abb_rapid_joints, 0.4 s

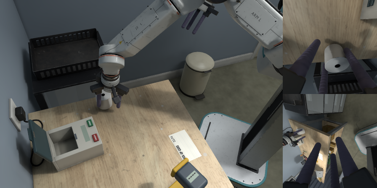R joints 114 41 78 129 76 61 -117, 474 43 1079, 24 48 -84, 25 -87 -43, 49. L joints 127 5 -28 84 42 -49 -61, 658 483 924, 10 3 -99, 53 84 8, 75. Torso joints 753. Camera 312 997 1694, 24 -60 -76, -91 -42 5
T_ROB_R: MoveAbsJ [114.2,40.9,78.4,129.1,75.7,61.2,-116.7], vmax, fine, tool0;
T_ROB_R: g_MoveTo 48.9;
T_ROB_L: MoveAbsJ [126.8,5.2,-27.8,84.2,42.3,-49.4,-61.2], vmax, fine, tool0;
T_ROB_L: g_MoveTo 75.3;
Set_torso [753.1];

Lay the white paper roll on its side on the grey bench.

T_ROB_L: MoveAbsJ [123.6,1.2,-32.2,78.0,36.4,-65.0,-54.1], vmax, fine, tool0;
T_ROB_L: g_MoveTo 65.4;
